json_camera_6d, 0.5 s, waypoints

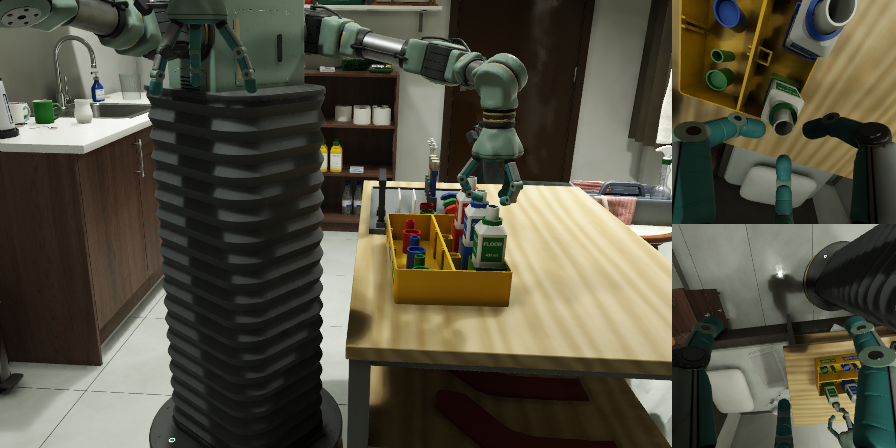R -213 -223 941, -1 95 32, 66 -23 72, 142, tips 0 -82 147, 71 41 147, -71 41 147. L 316 -44 1177, 4 95 30, 64 -26 72, 44, tips 0 30 132, 27 -14 132, -25 -15 132. Base. Camera 525, 1 -95 -31
{"right": {"position": [-0.213, -0.223, 0.941], "rotation": [-0.755, -0.216, 0.619, 0.656, -0.231, 0.719], "gripper": 0.142, "thumb": [0.000, -0.082, 0.147], "index": [0.071, 0.041, 0.147], "middle": [-0.071, 0.041, 0.147]}, "left": {"position": [0.316, -0.044, 1.177], "rotation": [-0.766, -0.166, 0.621, 0.642, -0.258, 0.722], "gripper": 0.044, "thumb": [0.000, 0.030, 0.132], "index": [0.027, -0.014, 0.132], "middle": [-0.025, -0.015, 0.132]}, "base": [0.000, 0.000, 0.000]}

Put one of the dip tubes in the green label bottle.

{"right": {"position": [-0.213, -0.223, 0.940], "rotation": [-0.755, -0.217, 0.619, 0.656, -0.231, 0.719], "gripper": 0.142, "thumb": [0.000, -0.082, 0.147], "index": [0.071, 0.041, 0.147], "middle": [-0.071, 0.041, 0.147]}, "left": {"position": [0.317, -0.046, 1.178], "rotation": [-0.766, -0.169, 0.620, 0.641, -0.259, 0.722], "gripper": 0.045, "thumb": [0.000, 0.030, 0.132], "index": [0.027, -0.015, 0.133], "middle": [-0.027, -0.015, 0.132]}, "base": [0.000, 0.000, 0.000]}
